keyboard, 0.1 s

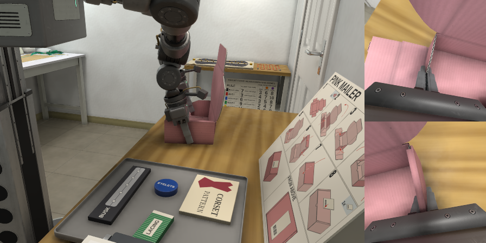R 32 366 826, 33 95 -1, -3 0 -100, 9. L 46 345 1072, 43 90 -1, -3 0 -100, 2. Base. Camera 383, 1 35 94, 100 -3 0

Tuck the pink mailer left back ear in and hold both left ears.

R> f2 x1 L> f1 x2
